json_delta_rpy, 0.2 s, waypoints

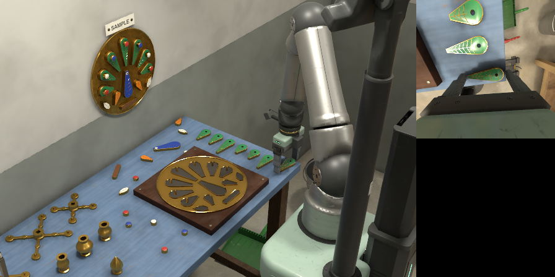R 327 -284 19, 0 0 -100, -8 -100 0, 93. Camera -382 1093 1124, 50 -67 -55, -80 -60 0

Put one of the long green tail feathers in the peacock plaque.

{"arm": {"position": {"x": 0.0, "y": 0.1, "z": -0.9}, "grip": 0.48}}
